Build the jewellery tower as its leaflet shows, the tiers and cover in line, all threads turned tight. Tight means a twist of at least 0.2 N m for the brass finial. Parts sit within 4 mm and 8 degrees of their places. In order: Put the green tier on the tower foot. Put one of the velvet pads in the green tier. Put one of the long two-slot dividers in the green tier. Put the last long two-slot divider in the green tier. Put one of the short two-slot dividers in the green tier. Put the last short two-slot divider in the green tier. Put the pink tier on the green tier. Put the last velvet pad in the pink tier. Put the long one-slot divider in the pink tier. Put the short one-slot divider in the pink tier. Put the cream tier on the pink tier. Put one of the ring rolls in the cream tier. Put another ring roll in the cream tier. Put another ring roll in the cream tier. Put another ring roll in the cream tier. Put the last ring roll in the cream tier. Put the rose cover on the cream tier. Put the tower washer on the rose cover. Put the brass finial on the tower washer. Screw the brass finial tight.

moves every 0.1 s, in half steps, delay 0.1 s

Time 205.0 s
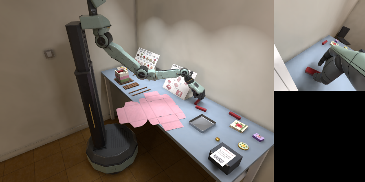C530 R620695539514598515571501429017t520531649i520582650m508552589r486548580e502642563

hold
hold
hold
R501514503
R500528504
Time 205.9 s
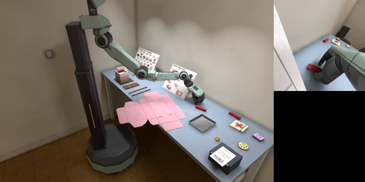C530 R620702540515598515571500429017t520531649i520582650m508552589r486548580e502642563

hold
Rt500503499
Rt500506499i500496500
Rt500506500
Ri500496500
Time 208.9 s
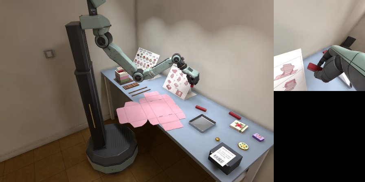C530 R602661552516597516587494451008t520538649i521577650m508553578r486551569e490653565

R414490559502458496500
R412498560500458496500
R411500562500458496500
R413500563500458496500
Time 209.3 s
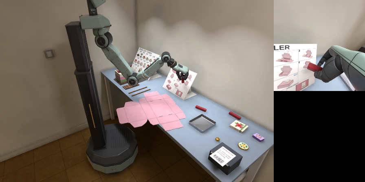C530 R586659563515597520596490476008t520538649i521577650m508553578r486551569e480660567

R413502563500458496500
R413502563502458496500t501505498
R414502561502458496500
R412504560502458496500
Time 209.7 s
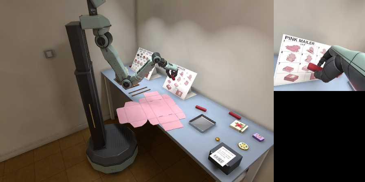C530 R566659577513597523599485506008t520538649i521577650m508554578r486551569e467667569

R413504563502458496500
R413504563502458496500
R413504563504458497500
R413504563504458497500
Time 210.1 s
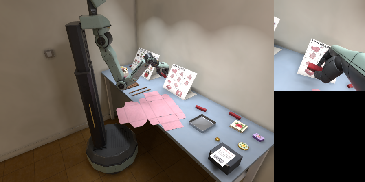C530 R544659592509596526590481539008t520538648i521577650m508553578r486551569e452672572

R414506561504458497500
R414506561504458497500
R413506563505458498500
R413508563505458498500
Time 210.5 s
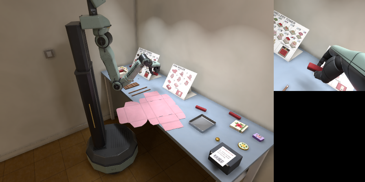C530 R528660604505596529575477562008t520538648i521577650m508553578r486551569e445674573

R413508563505458498500
R413508563505458498500
R414508561507458499500
R415508562508458497500
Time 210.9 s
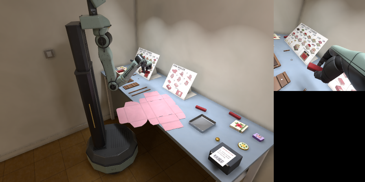C530 R508662618498595532552474581008t520538648i521577650m508553578r486551569e435675575

R415510562507458499500
R414512561507460499500
R414510561509460500500
R413510563509458500500
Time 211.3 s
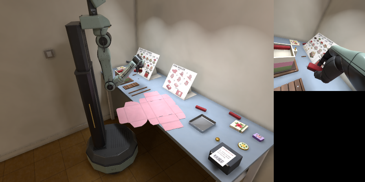C530 R487664633489593534521469592008t520538648i521577650m508553578r486551569e424675575

R415510563509458500500
R415510563509458500500
R415510562509460500500
R413510563507460499500
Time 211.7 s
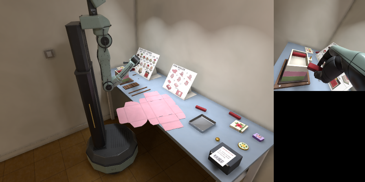C530 R467666647480592534491464593008t520538648i521577650m508553578r486551569e422675573

R413510563507460499500
R418510561509460500500
R428510554509464500500
R450516536506476501500
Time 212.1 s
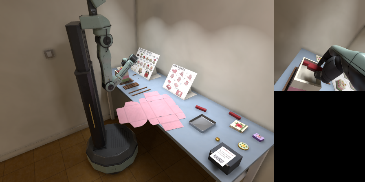C530 R451668658473591531467461586008t520538648i521577650m508553578r486551569e424675573

R474520518504488502500
R489514508
hold
hold
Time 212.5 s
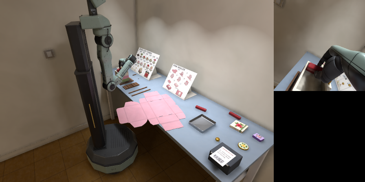C530 R443671664469590529457459580008t520538648i521577650m508553578r486551569e425675573

hold
hold
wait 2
R501504498504498502500
R503508499507498503500
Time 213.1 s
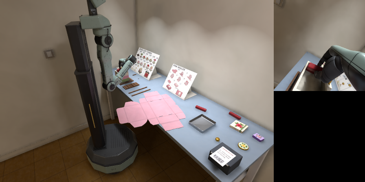C530 R443671664469590530457458580008t520538648i521577650m508553578r486551569e424675573

R501510498
R499512497502500501500
R498512499
R498514499499500502500t502505499
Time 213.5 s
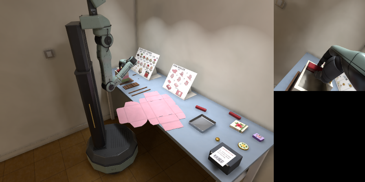C530 R443673663467589533457455578008t520538648i521577650m508553578r486551569e423675571

R500512500496500505500
R504510502494500508500
hold
hold
